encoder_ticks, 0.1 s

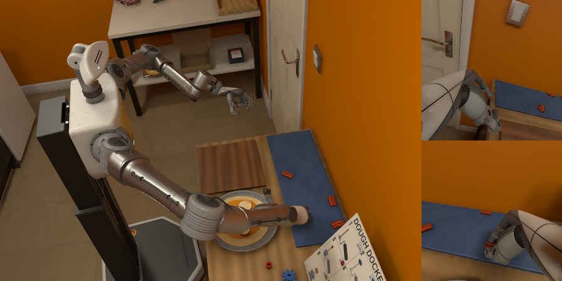R joints 71 75 -103 86 -122 6 -94, 661 -365 27, 15 47 -87, 96 -26 3, 4, tips 16 36 134, 17 66 136, 7 47 80, -11 44 72. L joints 34 64 -58 123 14 -36 120, 611 147 134, 16 -75 -64, -98 -21 0, 17, tips 16 -27 123, 18 -74 124, 7 -47 80, -11 -43 71. Torso joints 776. Base. Camera 295 -1196 1330, 8 71 -70, 97 -22 -12
2851,2897,872,3029,665,2116,975,4,16,36,134,17,66,136,7,47,80,-11,44,72,2436,2771,1385,3449,2210,1633,3413,17,16,-27,123,18,-74,124,7,-47,80,-11,-43,71,776,0,0,2048

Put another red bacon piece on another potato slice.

2704,2908,1106,3086,524,2276,1081,6,16,34,134,17,67,136,6,47,80,-11,44,72,2438,2771,1383,3447,2209,1635,3415,17,16,-27,123,17,-74,124,6,-47,80,-11,-43,71,776,0,0,2048
